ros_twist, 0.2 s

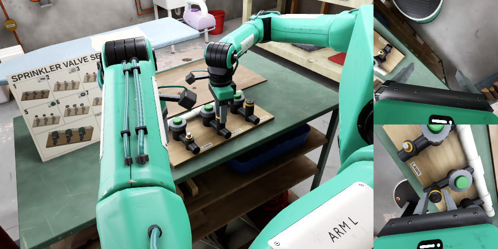R 468 -85 93, 0 0 -100, 58 -82 0, 39. L 500 286 240, 0 0 -100, 0 100 0, 110. Base. Camera 243 625 629, 35 -71 -61, -92 -39 -8

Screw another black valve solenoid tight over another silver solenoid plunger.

right_twist: {linear: {x: 0.000, y: 0.000, z: 0.000}, angular: {x: -0.04, y: -0.02, z: 2.03}}
right_gripper: {position: 0.039}
left_twist: {linear: {x: 0.000, y: 0.000, z: 0.000}, angular: {x: 0.00, y: 0.00, z: 0.00}}
left_gripper: {position: 0.110}
cmd_vel: {linear: {x: 0.000, y: 0.000}, angular: {z: 0.00}}
